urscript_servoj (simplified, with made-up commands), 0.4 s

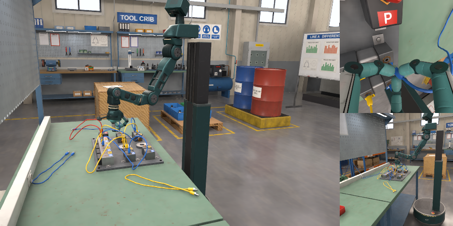R joints -23 27 84 3 -104 148, 457 113 933, -29 -46 -84, -48 -69 54, 11, tips 0 -12 136, 12 7 136, -13 8 136. Torso joints 760. Base. Camera 683 1664 1414, -33 -91 -24, -94 33 2
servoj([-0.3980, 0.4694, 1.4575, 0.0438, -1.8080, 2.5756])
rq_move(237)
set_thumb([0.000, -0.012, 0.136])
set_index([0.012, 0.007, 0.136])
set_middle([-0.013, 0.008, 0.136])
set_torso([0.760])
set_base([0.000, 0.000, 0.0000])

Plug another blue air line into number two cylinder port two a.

servoj([-0.4044, 0.4557, 1.4286, 0.0290, -1.7559, 2.5745])
rq_move(255)
set_thumb([0.000, -0.011, 0.136])
set_index([-0.002, 0.004, 0.127])
set_middle([0.002, 0.004, 0.125])
